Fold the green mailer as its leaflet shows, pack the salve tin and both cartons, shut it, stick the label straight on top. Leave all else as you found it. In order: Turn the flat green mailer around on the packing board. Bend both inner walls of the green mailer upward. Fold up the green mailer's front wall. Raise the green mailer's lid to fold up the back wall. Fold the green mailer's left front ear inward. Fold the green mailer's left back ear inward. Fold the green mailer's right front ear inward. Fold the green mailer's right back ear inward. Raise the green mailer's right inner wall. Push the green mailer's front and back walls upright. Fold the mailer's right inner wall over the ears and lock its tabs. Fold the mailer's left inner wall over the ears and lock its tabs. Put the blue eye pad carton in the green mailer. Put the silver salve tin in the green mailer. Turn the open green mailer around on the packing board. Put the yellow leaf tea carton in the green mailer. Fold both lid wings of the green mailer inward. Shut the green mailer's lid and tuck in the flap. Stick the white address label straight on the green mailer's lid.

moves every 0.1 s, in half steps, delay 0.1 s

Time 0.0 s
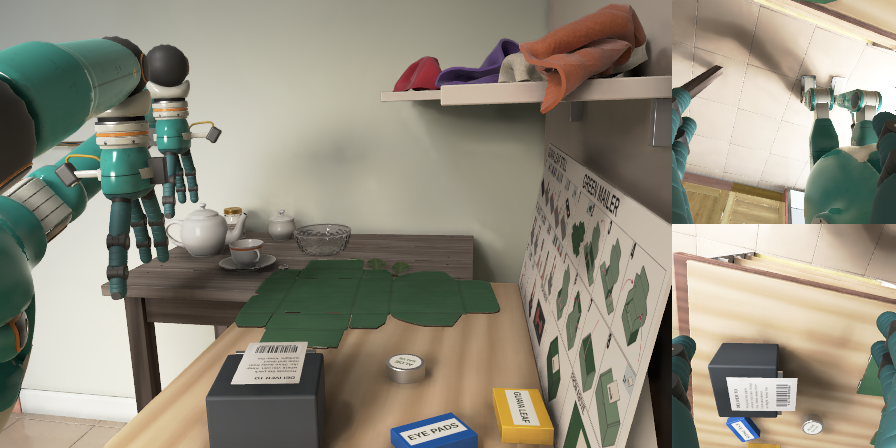C512 R438554425500600499497501600126t500425646i512574647m488574647e436509352 L429547511500600500503500400126t500575645i512426647m488426647e392519569

hold
R500494500e508508501 L500494500
R498480499e520516508 L498482499e511496500
R498466499e523512512 L498466499501500498500e517490501
R500454500501500498500e520502515 L499452502e520482498
R500450500e515490515 L500448500e519476497
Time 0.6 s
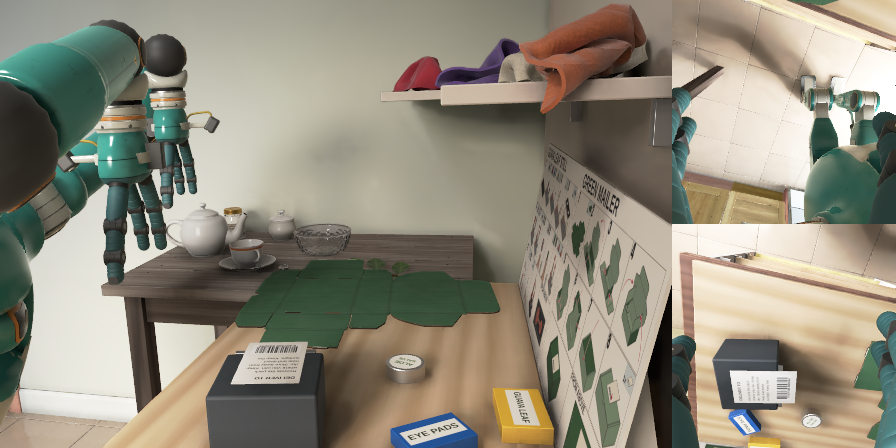C512 R438548425500600500497500600126t500425646i512574647m488574647e439511353 L428541511501600500503500400126t500575645i512426647m488426647e394517569

R500450500e509482515 L498450499e517472496
R500454500e506478511 L500456500e510468497
R500458500e504476510 L500458500e501464498
R500462500e503478510 L500460500e496460498
R500470500e503484508 L500468500e494462500
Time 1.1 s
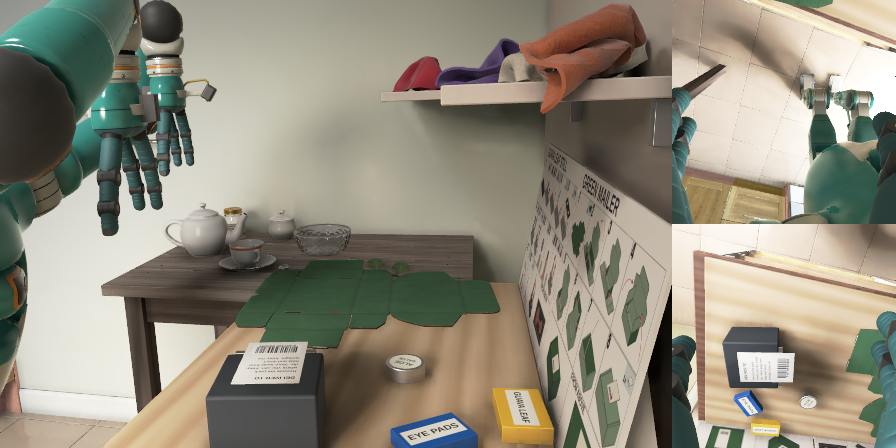C512 R438535425501600500497500600126t500425646i512574647m488574647e442506356 L428528511501600500503500400126t500575645i512426647m488426647e397509568

R502482501499500502500e504494506 L503482499499500502500e492468503
R502498501e505504509 L504496500
Re504508506
hold
L498496499
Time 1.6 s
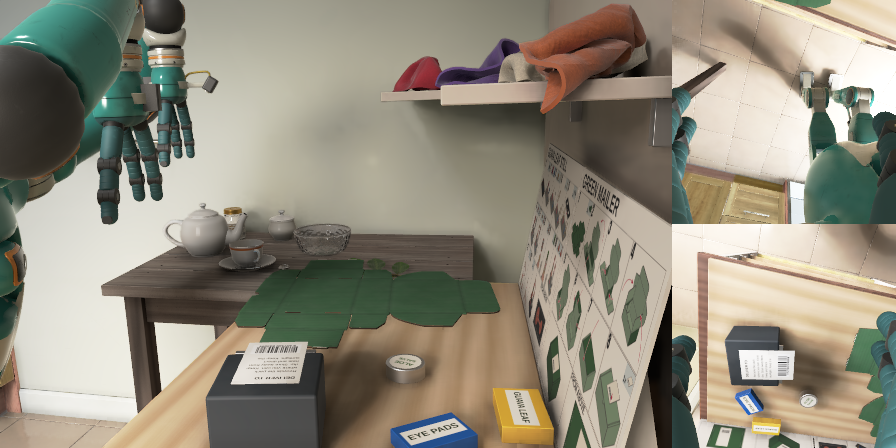C512 R438533425500600499497501600126t500425646i512574647m488574647e443506358 L429525511500600500503500400126t500575645i512426647m488426647e396503568

hold
hold
B501503500
B501507499
B502510499
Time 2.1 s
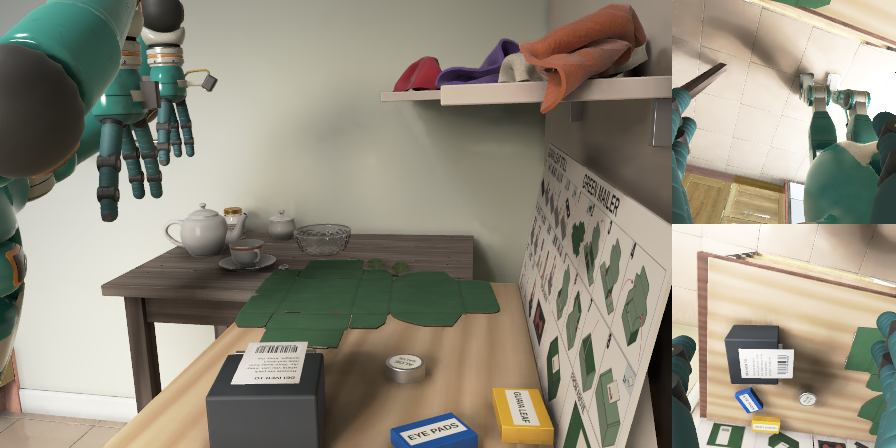C512 R438532425500600500497500600126t500425646i512574647m488574647e443505358 L429525511501600500503500400126t500575645i512426647m488426647e396503569

B503514498
B503517498
B504521497
B505524497
B505527497
